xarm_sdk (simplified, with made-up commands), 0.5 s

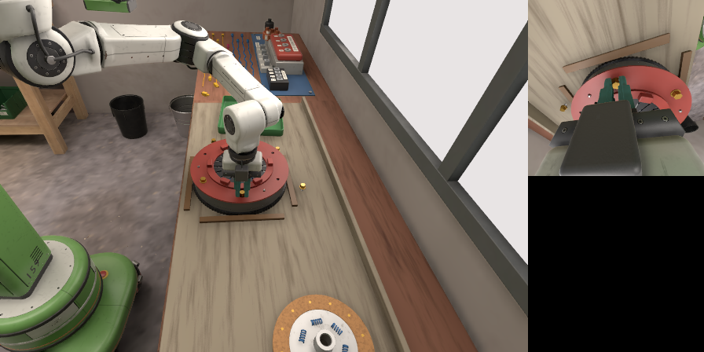R 726 5 114, 0 0 -100, -100 0 0, 13. Base. Camera 750 -564 696, 4 73 -68, 100 0 6
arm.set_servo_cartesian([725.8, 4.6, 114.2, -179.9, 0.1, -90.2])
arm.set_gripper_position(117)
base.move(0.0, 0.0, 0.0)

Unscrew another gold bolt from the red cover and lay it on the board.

arm.set_servo_cartesian([725.9, 4.6, 114.7, -179.9, 0.1, -29.7])
arm.set_gripper_position(72)
base.move(0.2, -0.1, 0.0)
